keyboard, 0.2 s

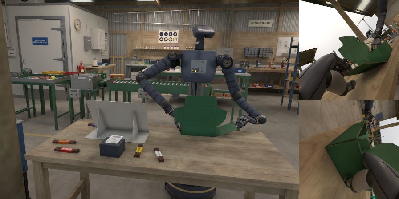R 245 586 1548, 7 84 -54, 100 -6 4, 5, tips 16 40 122, 21 59 125, 5 59 124, -13 58 122, -28 58 110. L 681 555 1563, -75 57 -32, 53 82 22, 20, tips 15 -31 123, 21 -65 125, 4 -67 125, -12 -66 122, -28 -69 110. Base. Camera 611, 0 23 97, 100 -2 0

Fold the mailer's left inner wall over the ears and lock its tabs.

R> x5 L> a15 f16 w2 z6 thumb 0 6 1 index 0 -4 0 ring 0 -2 0
